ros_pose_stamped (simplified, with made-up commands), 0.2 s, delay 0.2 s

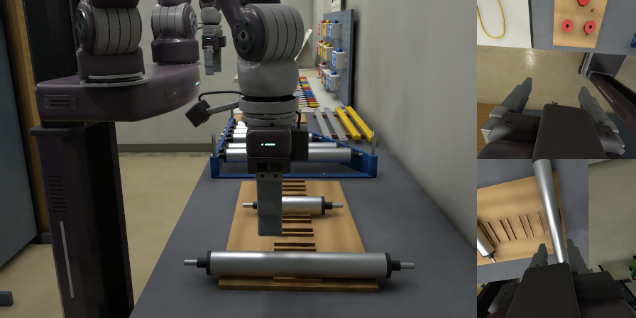R 412 -507 89, 0 0 -100, 12 -99 0, 40. L 68 546 170, 0 0 -100, 0 -100 0, 94. Base. Camera 489 -1042 325, -20 94 -28, 98 20 -3
right_pose: {position: {x: 0.4118, y: -0.5066, z: 0.0891}, orientation: {x: 0.998, y: 0.061, z: 0.000, w: 0.000}}
right_gripper: {position: 0.0400}
left_pose: {position: {x: 0.0676, y: 0.5460, z: 0.1701}, orientation: {x: 1.000, y: 0.000, z: 0.000, w: 0.001}}
left_gripper: {position: 0.0940}
base: {forward: 0.0000, left: 0.0000, turn_left: 0.000}

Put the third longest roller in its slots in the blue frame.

right_pose: {position: {x: 0.4447, y: -0.5028, z: 0.0414}, orientation: {x: 0.998, y: 0.060, z: 0.001, w: 0.001}}
left_pose: {position: {x: 0.0683, y: 0.5459, z: 0.1702}, orientation: {x: 1.000, y: 0.000, z: 0.000, w: 0.001}}
base: {forward: -0.0001, left: 0.0000, turn_left: 0.000}
